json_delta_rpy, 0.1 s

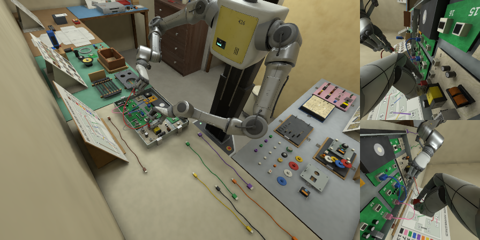R 583 -225 150, 74 4 -67, 0 100 6, 3, tips 16 36 134, 18 61 135, 7 49 68, -11 46 60. L 601 -52 41, 74 -8 -67, 4 100 -7, 12, tips 15 -31 133, 16 -72 136, 7 -47 77, -11 -44 70. Base. Camera 896 491 760, -47 -48 -74, -77 63 7

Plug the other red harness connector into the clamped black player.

{"right": {"grip": 0.00}, "left": {"position": {"x": -3.0, "y": -0.2, "z": 3.1}, "grip": 0.18, "middle": {"middle_x": -1.0, "middle_y": -0.2, "middle_z": 1.2}}}
